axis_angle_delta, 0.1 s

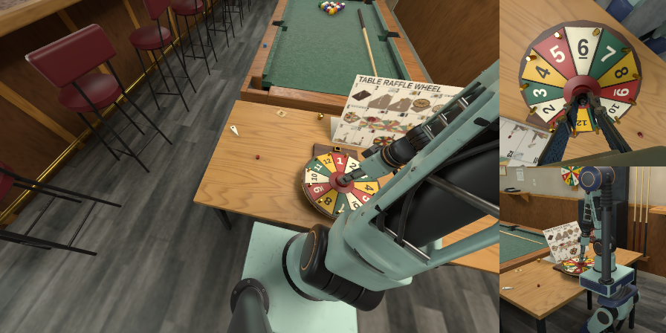R 349 -136 110, 14 14 -98, -73 68 -1, 23. Base. Camera -14 151 660, 50 12 -86, 24 -97 0

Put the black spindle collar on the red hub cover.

position: 0.0 0.0 0.0; gripper: 4.0
